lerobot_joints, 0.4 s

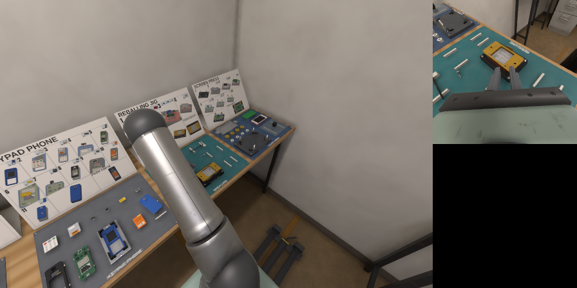R joints 3 51 -5 92 -40 81 -31, 470 -204 64, -58 -61 -54, -72 69 0, 18. Torso joints 511. Base. Camera -7 92 706, 54 -51 -67, -69 -72 0
{"j1.pos": 3.2, "j2.pos": 50.8, "j3.pos": -5.2, "j4.pos": 92.3, "j5.pos": -39.6, "j6.pos": 80.8, "j7.pos": -31.3, "grip.pos": 16, "t1.pos": 510.8, "forward.pos": 0.0, "left.pos": 0.0, "turn_left.pos": 0.0}

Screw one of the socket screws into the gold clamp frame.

{"j1.pos": -3.3, "j2.pos": 45.1, "j3.pos": -5.7, "j4.pos": 108.1, "j5.pos": -62.5, "j6.pos": 60.4, "j7.pos": -31.9, "grip.pos": 16, "t1.pos": 510.7, "forward.pos": 0.0, "left.pos": 0.0, "turn_left.pos": 0.0}
